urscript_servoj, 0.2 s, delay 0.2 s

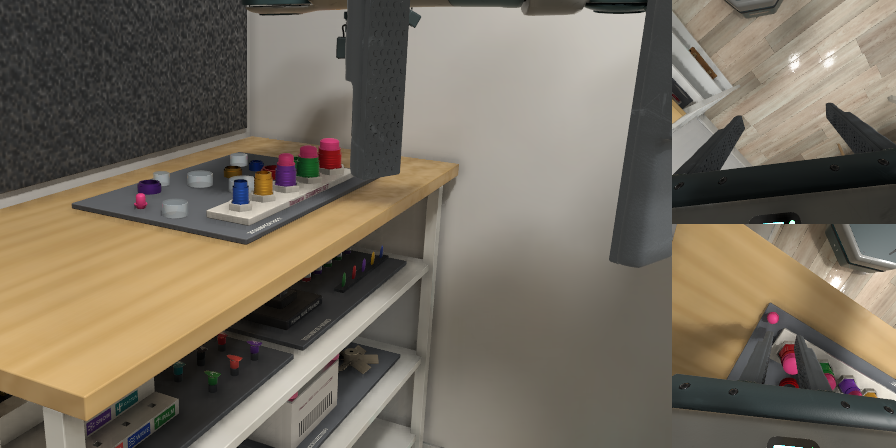R joints 86 42 94 113 93 91 67, 81 -721 98, 1 0 -100, 67 75 1, 34. L joints 103 19 -89 69 -81 99 -130, 716 115 266, 0 0 -100, 0 100 0, 128. Torso joints 645. Base. Camera 951 310 341, -60 -74 -30, -79 62 3
servoj([1.4934, 0.7284, 1.6328, 1.9778, 1.6296, 1.5928, 1.1627]) # right
rq_move(188) # right
servoj([1.7893, 0.3397, -1.5583, 1.2041, -1.4087, 1.7217, -2.2628]) # left
rq_move(0) # left
set_torso([0.645])
set_base([0.000, 0.000, 0.0000])

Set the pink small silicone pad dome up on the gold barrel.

servoj([1.4478, 0.7887, 1.7628, 1.9457, 1.6967, 1.5077, 1.0905]) # right
servoj([1.7887, 0.3394, -1.5586, 1.2021, -1.4090, 1.7216, -2.2644]) # left
set_base([0.000, 0.000, 0.0002])
